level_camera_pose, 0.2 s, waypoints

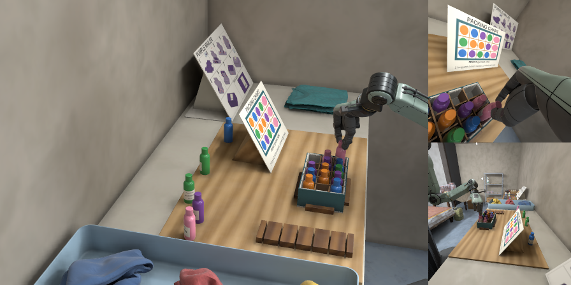R 390 763 1475, -1 100 6, -26 -6 96, 6, tips 20 38 149, 21 71 150, 8 54 76, -13 52 68. Base. Camera 908, 0 46 89, 100 0 0
R597691619499600506474494596006t500500500i500500500m500500500r500500500 B500500500

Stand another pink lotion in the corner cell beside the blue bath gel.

R597697619499600506474494596000t502513497i502488496m500500501
